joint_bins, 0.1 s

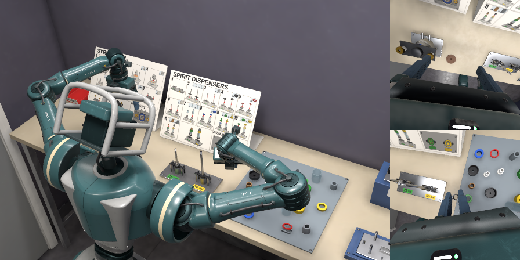R joints 120 60 -115 132 -101 61 51, 424 -177 1040, 45 21 -87, 42 -91 0, 16. L joints 122 57 -108 92 -73 99 -147, 467 333 1122, 0 0 -100, 0 -100 0, 110. Torso joints 410. Base. Camera -631 -781 2175, 64 45 -62, 53 -85 -7

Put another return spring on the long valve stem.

129 111 135 126 130 133 147 28 128 128 128 128 128 128 128 255 128 128 128 128
